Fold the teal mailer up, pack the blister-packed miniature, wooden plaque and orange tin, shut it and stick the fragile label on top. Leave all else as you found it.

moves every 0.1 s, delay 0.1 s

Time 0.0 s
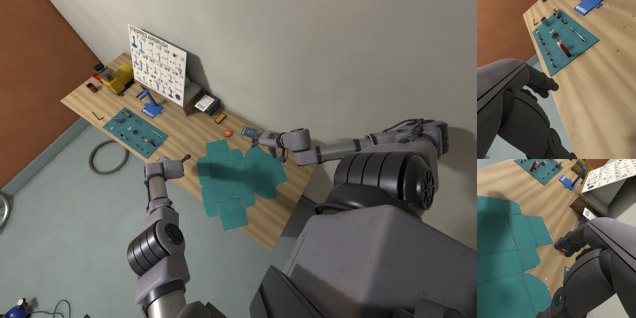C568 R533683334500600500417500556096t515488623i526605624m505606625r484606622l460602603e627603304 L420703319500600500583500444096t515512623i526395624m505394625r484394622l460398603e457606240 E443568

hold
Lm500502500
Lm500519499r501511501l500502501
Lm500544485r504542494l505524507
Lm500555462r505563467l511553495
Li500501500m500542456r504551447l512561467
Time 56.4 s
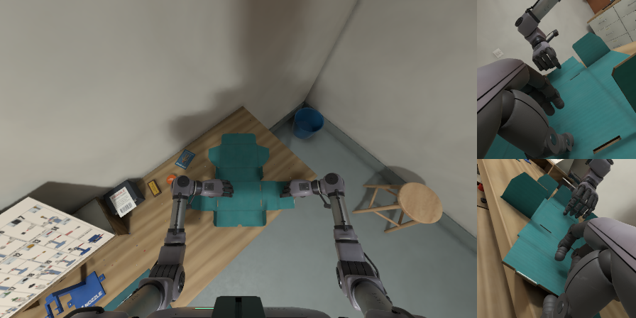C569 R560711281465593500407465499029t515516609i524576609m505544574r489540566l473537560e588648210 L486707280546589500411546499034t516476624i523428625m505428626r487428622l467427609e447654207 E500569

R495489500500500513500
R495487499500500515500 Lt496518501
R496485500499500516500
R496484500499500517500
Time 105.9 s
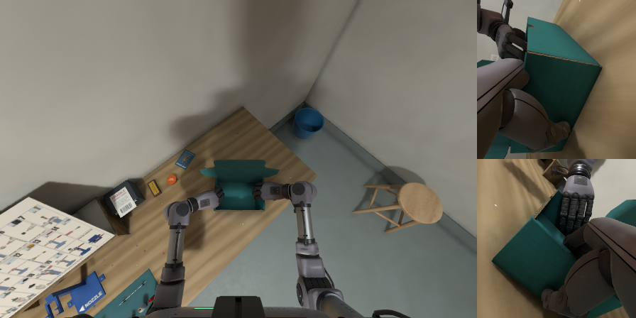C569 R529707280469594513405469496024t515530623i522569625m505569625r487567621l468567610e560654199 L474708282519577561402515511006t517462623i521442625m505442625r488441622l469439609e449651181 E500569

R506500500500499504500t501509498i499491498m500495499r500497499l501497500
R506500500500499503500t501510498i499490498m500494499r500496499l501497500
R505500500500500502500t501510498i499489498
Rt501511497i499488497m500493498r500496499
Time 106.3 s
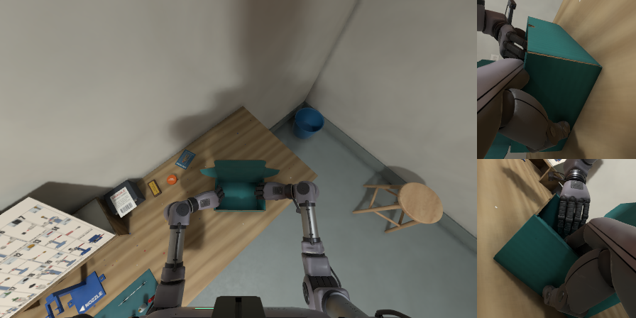C569 R529707279464593513407465495021t515532623i522568625m505568625r487567621l468566610e564654200 L474708282519577561402515511006t517462623i521442625m505441625r488441622l469439609e450651181 E500569

Rt501513496i499486497m500492498r500496499l500497499
Rt501515495i499486496m500491497
Rt501516495i499485496
Rt501517494i499485495r500495499l500498500
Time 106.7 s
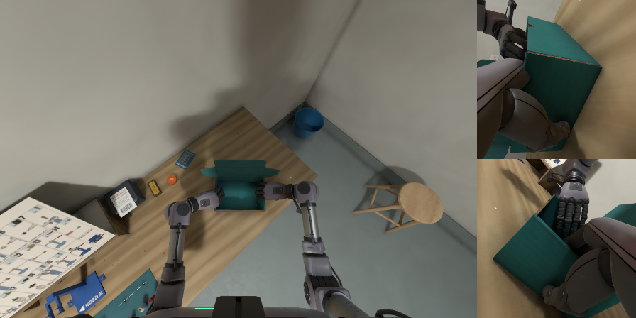C569 R529707279464592513407464495019t515532623i522567626m505567625r488566621l468566610e564654200 L474708282519577561402515511006t517462623i521442625m505441625r488441622l469439609e450651181 E500569

Rt501518494i499484495m500491497l500498500
hold
Rt502520493i499483495r500495499l500497499
hold
Rt502522492i499482494m500490496r500494498l500497500
Rt502523491l499498500
hold
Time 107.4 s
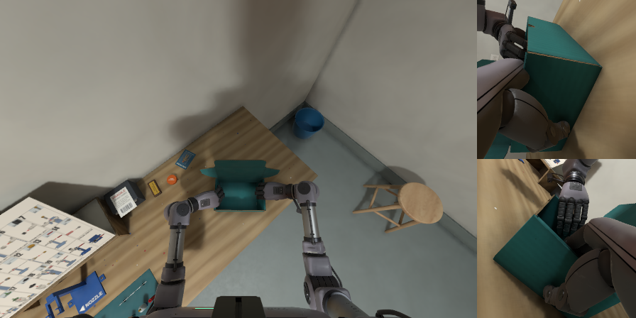C569 R529707279464592513407464495019t514533623i522567626m505567625r488566621l468566610e564654200 L474708282519577561402515511006t517462623i521442625m505441625r488441622l469439609e450651181 E500569

Rt503524490i499481493m500489496l500497499
Rt503525490i499480493l499497499
Rt503526489m500488495r500494498l499497500
Rt503527488l499498500
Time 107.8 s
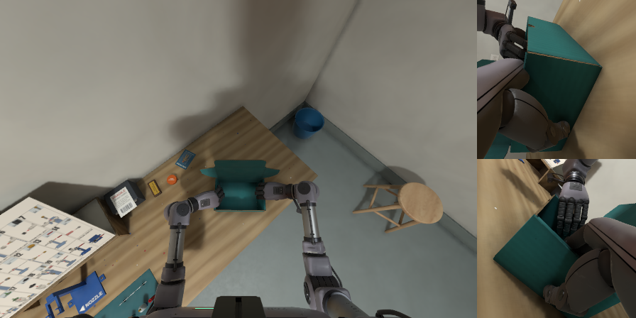C569 R529707279464592513407464495018t514533623i522567625m505566625r488566621l468566609e564654200 L474708282519577561402515511006t517462623i521442625m505441625r488441622l469439609e450651181 E500569

Ri499479492l499498500
R505501500500500503500l499497499
R506500500500499507500l499497499
R506500500500499509500m500488495l499497500
R506499500501500509500t503526489i499480493l499498500
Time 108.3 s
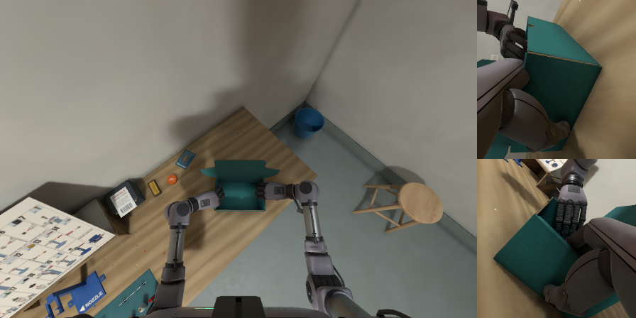C569 R530707279458590512409459494015t515534622i522565625m505565625r488565621l468566609e568653201 L474708282519577561402515511006t517462623i521442625m505441625r488441622l469439609e450651181 E500569

R505499500500500506500t503526489i499481493m500489496r500495499l499497500
R504499500500500503500i499482494l499496499
Rl499496499
Rr500495499l499496500
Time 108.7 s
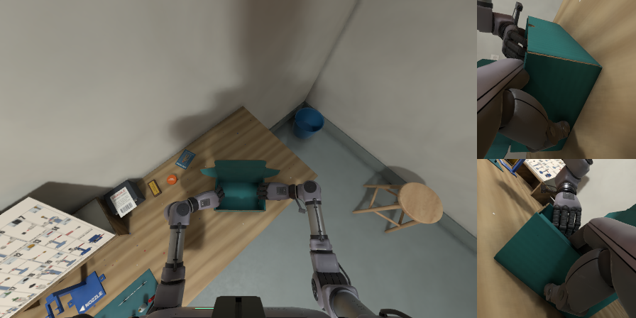C569 R530707279453587512412453493013t514535622i522563625m505563625r488564621l468566609e570653202 L474708282519577561402515511006t517462623i521442625m505441625r488440622l469438609e450651181 E500569

Rl499497500
Rl499497500
Rr500495498l499496499
R502499500500501497500r500494498l499496499
R500500500500502491500l499496499
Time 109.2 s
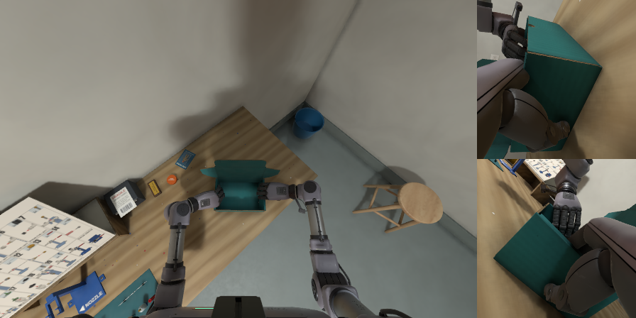C569 R530707279457589512410457494012t514535622i522562625m505562624r488563621l468566609e569653201 L474708282519577561402515511006t517462623i521442625m505441625r488440622l469438609e450651181 E500569

R499501500500502488500r500495499l498497500
R499502500500502487500t503528488i499482493m500489495l498498500
R499504500500502487500m500489496l498498500
R499505500500502488500r500495499l498498500
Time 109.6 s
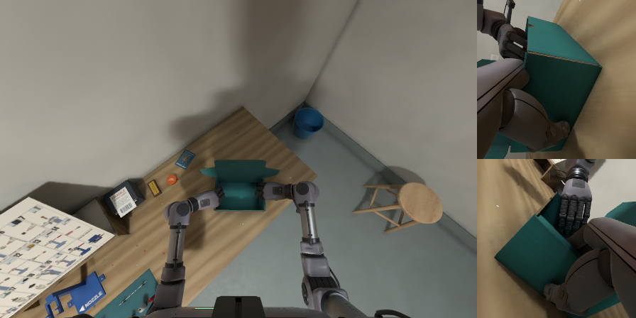C569 R530707279472595513404472496012t514535623i522561624m505561624r488562621l468564609e559654199 L474708282519577561402515511006t517462623i521442625m505441625r488440622l469438609e450651181 E500569

R500505500500502492500
hold
hold
R503503500500500501500
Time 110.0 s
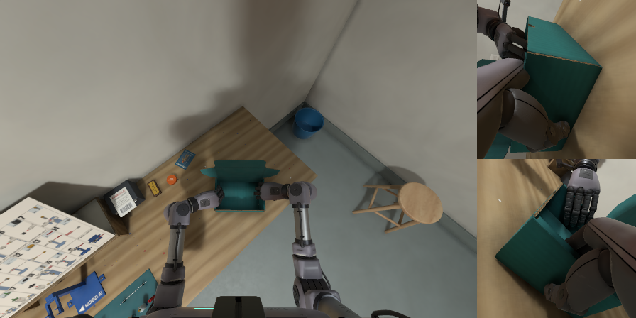C569 R529707279478596514403478497011t514535623i522561624m505561624r488561621l469563609e555654198 L474708282519577561402515511006t517462623i521442625m505441625r488440622l469438609e450651181 E500569

R504501500500500503500
R504501500500499506500
R504500500500499509500t504528488m500490496r500495498
R505500500500498511500
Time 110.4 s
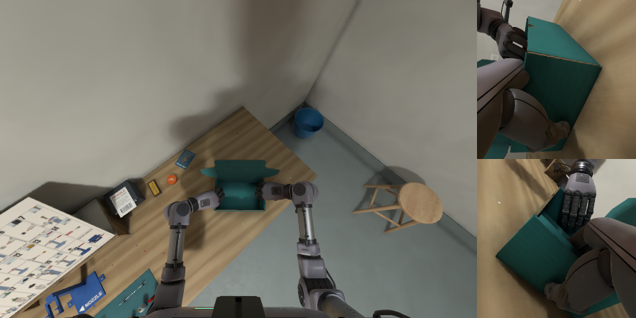C569 R530707279468594513405468496005t514538622i521558623m505558623r488559621l468563609e562654199 L474708282519577561402515511006t517462623i521442625m505441625r488440622l469438609e450651181 E500569

R504499500500498511500
R503499500500499508500
R503498500500500504500
hold
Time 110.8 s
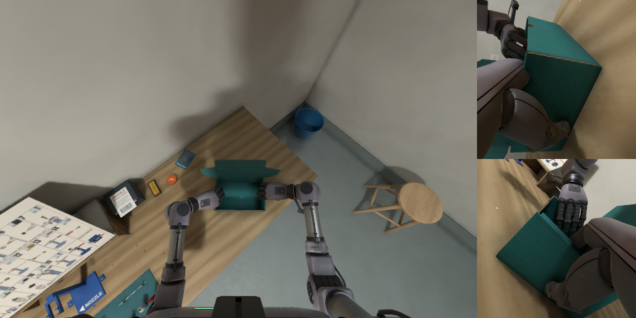C569 R530707279462591513408462495005t514538623i521558623m505558623r488559621l468564609e566653200 L474708282518577561402515511006t517462623i521442625m505441625r488440622l469438609e450651181 E500569

hold
R500500500500501496500
R499501500500501490500
R498502499500502489500
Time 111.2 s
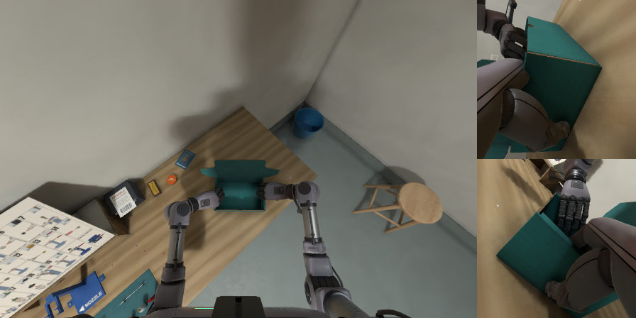C569 R531707280472595513404472496004t514539622i521558623m505558623r488559620l468563609e562654199 L474708282518577561402515511006t517462623i521442625m505441625r488440622l469438609e450651181 E500569

R497503499500502490500i499486496m500491497r500496499l500498500
R498503499500501494500
hold
hold
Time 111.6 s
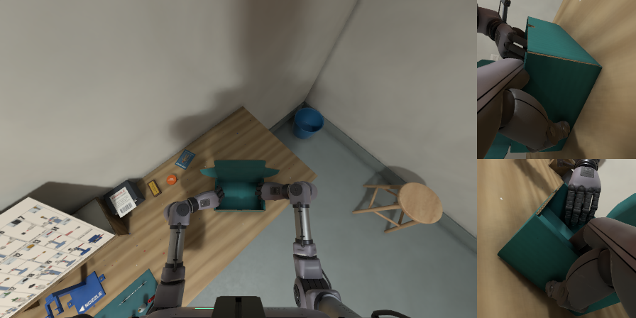C569 R530707280479597514402479497004t514539622i521557625m505558624r488559621l469562609e556654198 L474708282518577561402515511006t517462623i521442625m505441625r488441622l469439609e449651181 E500569

hold
hold
R499505499507501499500t504522490i500488495m500492496r500497499
R498506499515501498500t503518493i500491496m500493497r499497499
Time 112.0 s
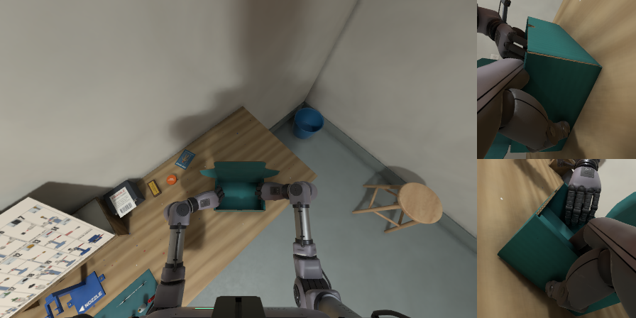C569 R530708280480596521402480496004t514539622i521557624m505558624r488559621l469562609e555654197 L474708282518577561402515511006t517462623i521442625m505441625r488441622l469439609e449651181 E500569

R498506499519501498500t502514495i500492497m500494497r499498500
R499505501519500499500t502511497i500494498m500495498r499498500 Lr500502499
R499505501519500500500t502509497i500494498r499498499
R499504501520500500500t502508497i500495498m500496498r500497499
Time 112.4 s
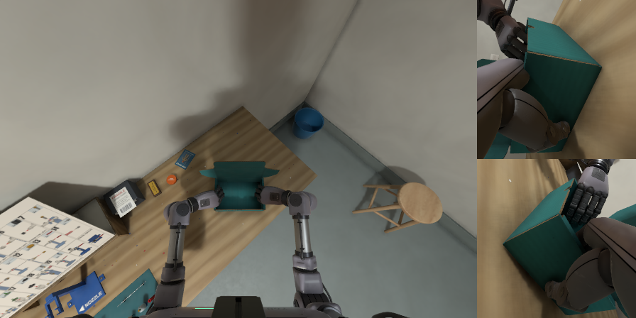C569 R530708281481587546402483491005t515538623i521557624m505558624r488559621l469562609e555653187 L474708282518577561402515510006t517462623i521442625m505442625r488441621l469439609e450651181 E500569

R499504501520501500500t501508498r500497499
R500505502519501500500t501507498i500496499r500498499
R500506501512500500500i500497499
Rt500506498i500498499m500498499r500498500 Lt500493498i500503499
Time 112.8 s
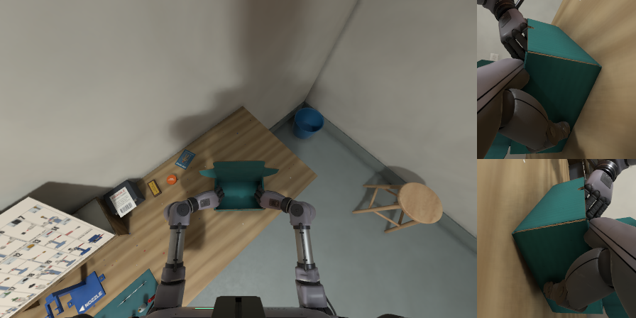C569 R530708282481577561402485489006t516537623i521557624m505558624r488559621l469562609e556651181 L474708282518577561402515510006t517462623i521442625m505442625r488441621l469439609e450651181 E500569

R501508499t499502500i500499500m500499500r500499500 Lt500497500i500501500m500501500r500501500
Rt499500500i500500499m500501500r500501500 L501508499504502500500t500501500i500499500m500499500r500499500l500499500
R501508499t499499500i500501500l500501500 L500508499504503499500
R502508499504499501500m500501500r500501500l500502500 L499508498504503498500t500500499i500499500m500498500r500498500l500498500
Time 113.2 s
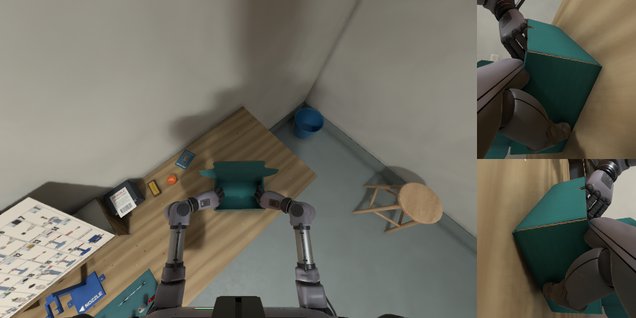C569 R530708282481577561402485489008t515535624i521558624m505559624r488560621l469562609e556651181 L474708282519577561402516511009t517465624i521442625m505441625r488441621l469439609e449651182 E500569

R503509498504498502500t500499499i500501500m500501500r500501500 L498509498504503498500t500500499i500498500m500498500r500498500
R504509498503497502500t500497500i500503500m500503500r500503500l499504500 L498510498t500502500i500496500m500496500r500496500l499497500
R504510497503497502500t500492500i501507500m500507500r499508500l499507500 L497511498504503498500t499507500i501493500m500493500r499492500l499493500
R505511497504496502500t500491501i501508501m500508501r499508500 L496512497504504497500t498511501i501491501m500492501r499492500l498493500
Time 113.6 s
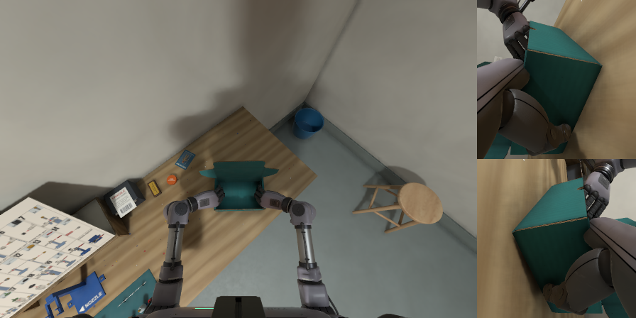C569 R530708282478577561402482488018t515530624i522563624m505564624r488565621l468568609e557651182 L474708283523576560403519512019t517469623i522436625m505435625r488434621l468433609e447652182 E500569

R505512497504495503500i501507501 L495513497504505497500t498508501
R506513497504495503500m500504501r500503500 L495513497504505498500i500495500m500497500
Rt500498500 L495514497i500497500
Ri500501500
